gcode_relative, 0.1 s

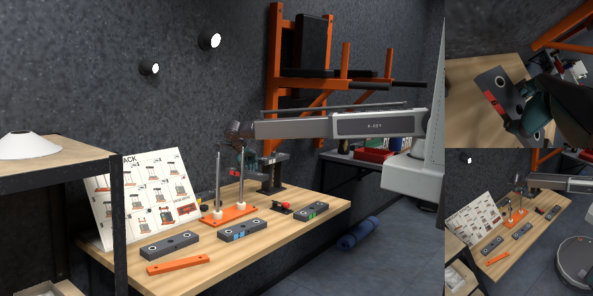R 707 291 126, -20 -5 -98, 46 -89 -5, 48, tips 19 13 123, 21 78 123, 5 75 124, -12 73 119, -28 71 108. Base. Camera -484 1373 586, 77 -61 -21, -62 -79 2

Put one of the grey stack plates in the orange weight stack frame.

G91 G1 X0.0 Y0.0 Z0.0 A0.0 B0.0 C0.0 S33.7
